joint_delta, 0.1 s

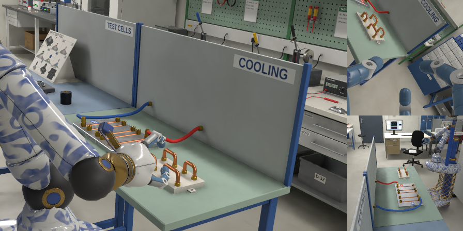R joints 1 -26 -72 140 47 85 -54, 264 -97 301, 73 65 -20, 68 -67 29, 55, tips 0 -43 147, 27 16 147, -27 16 147. Torso joints 512. Base. Camera -115 -927 679, 43 86 -29, 90 -42 8

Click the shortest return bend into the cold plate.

R502499503501500499501487t500512500i496498500m504498500 B496519500
